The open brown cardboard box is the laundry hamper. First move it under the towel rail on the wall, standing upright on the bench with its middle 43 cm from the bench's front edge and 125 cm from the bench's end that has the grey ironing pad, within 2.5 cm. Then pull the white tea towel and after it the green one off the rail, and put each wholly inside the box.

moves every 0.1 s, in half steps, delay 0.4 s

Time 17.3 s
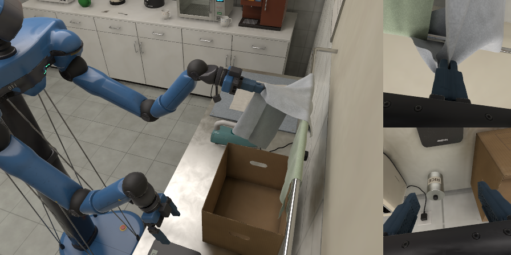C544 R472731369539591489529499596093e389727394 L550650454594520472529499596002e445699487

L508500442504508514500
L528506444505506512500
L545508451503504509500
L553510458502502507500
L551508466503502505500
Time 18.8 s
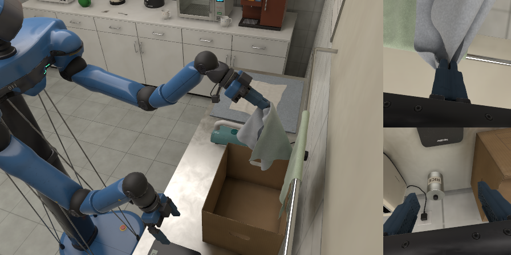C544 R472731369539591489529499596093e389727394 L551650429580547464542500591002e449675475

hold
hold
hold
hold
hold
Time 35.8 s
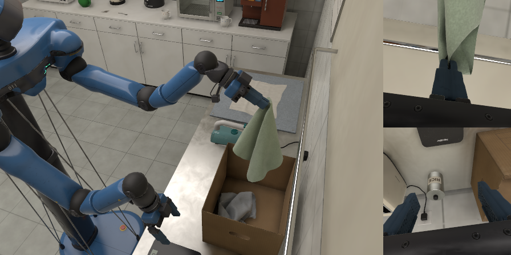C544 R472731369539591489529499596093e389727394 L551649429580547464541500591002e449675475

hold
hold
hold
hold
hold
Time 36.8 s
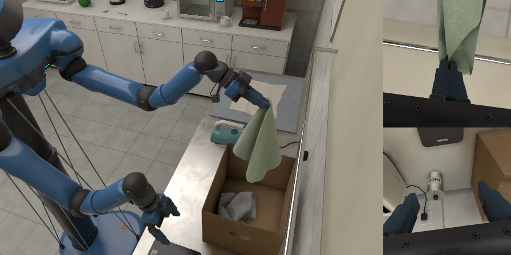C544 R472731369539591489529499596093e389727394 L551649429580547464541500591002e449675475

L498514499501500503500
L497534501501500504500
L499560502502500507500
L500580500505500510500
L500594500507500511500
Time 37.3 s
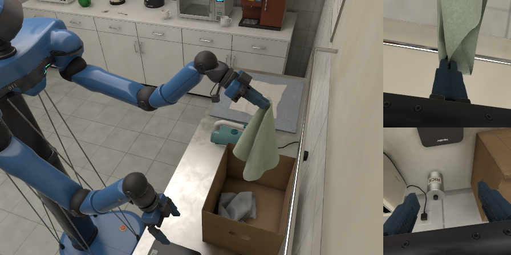C544 R472731369539591489529499596093e389727394 L551649429580547464541500591002e449675475

L499600502506500513500
L497600501505500512500
L495600503504500514500
L490602505507500517500
L487604506509500518500
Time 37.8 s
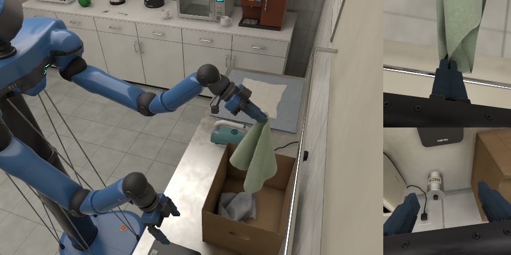C544 R472731369539591489529499596093e389727394 L551667429577554465541499591002e448683476

L485608508509500518500
L482608509508500520500
L482606511508500520500
L480604510508500520500
L480600510508500520500
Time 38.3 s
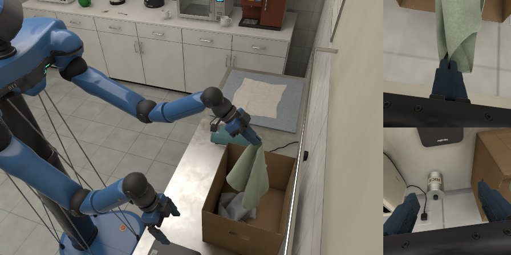C544 R472731369539591489529499596093e389727394 L549696430568567469541500591002e445693478

L480598510508500520500
L480594510509500518500
L477592512507500517500
L478588510507500517500
L482580509508500515500
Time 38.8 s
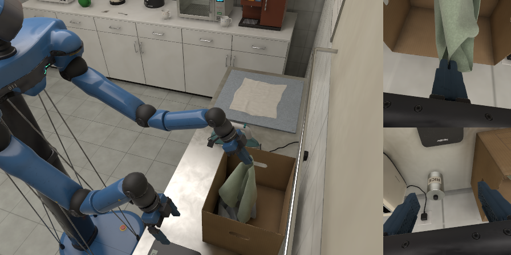C544 R472731369539591489529499596093e389727394 L544726432554580475542500591002e442700479

L487558508505500512500
L490538505504500508534
L495518503
hold
hold
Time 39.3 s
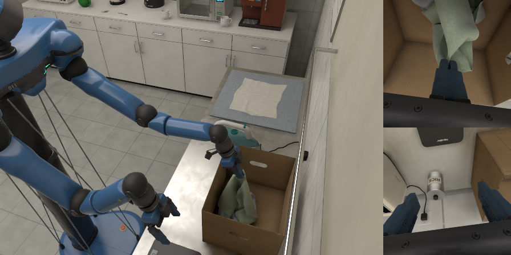C544 R472731369539591489529499596093e389727394 L539751435540590482542500591002e443699479

hold
hold
hold
hold
hold
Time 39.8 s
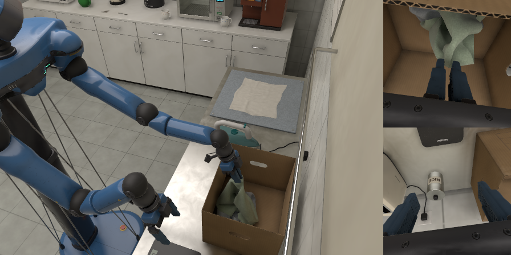C544 R472731369539591489529499596093e389727394 L538757436537591483542500591019e443697479

hold
L493486502500500500540
L486470504500500500540
L479450508500500500540
L471432512500498500540
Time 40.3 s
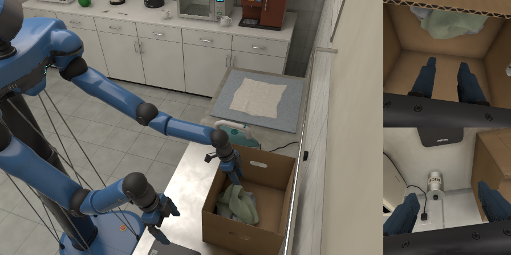C544 R472731369539591489529499596093e389727394 L538757436537591483542500591036e443697479

L460430521500498500540
L451434528499500502537
L442444536499500502500
L436454542500498500500
L435462546502496501500
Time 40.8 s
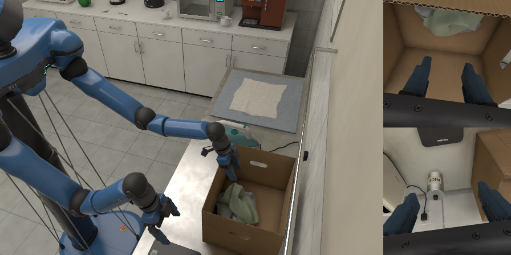C544 R472731369539591489529499596093e389727394 L534746438538591483541500591057e440705480

L440464544
L454474532
L470484520
R500500500 L486492510
hold
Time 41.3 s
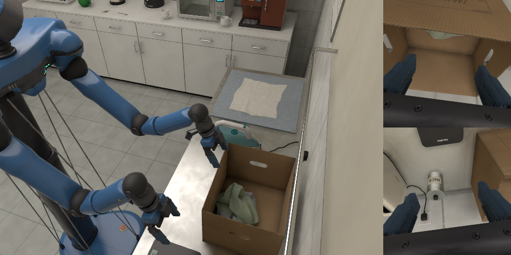C544 R472731369539591489529499596093e389727394 L518731448538591484539500592094e432718485

hold
L500500500
hold
hold
hold
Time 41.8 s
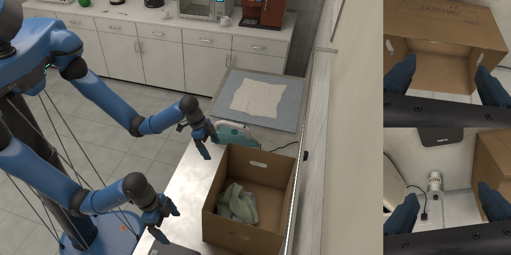C544 R472731369539591489529499596093e389727394 L510727453538591484539500592094e430722487

hold
hold
hold
hold
hold
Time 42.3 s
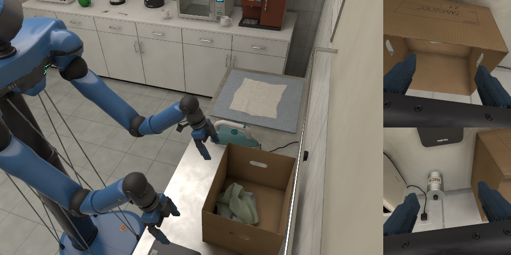C544 R472731369539591489529499596093e389727394 L510727453538591484539499592094e430722487

hold
hold
hold
hold
hold
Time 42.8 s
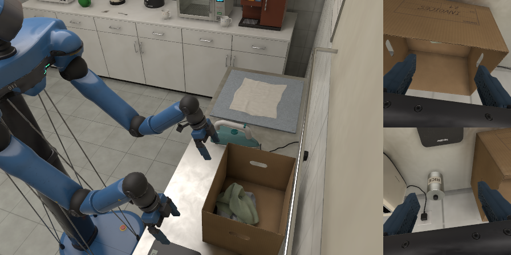C544 R472731369539591489529499596093e389727394 L511727453538591484539499592094e430722487

done
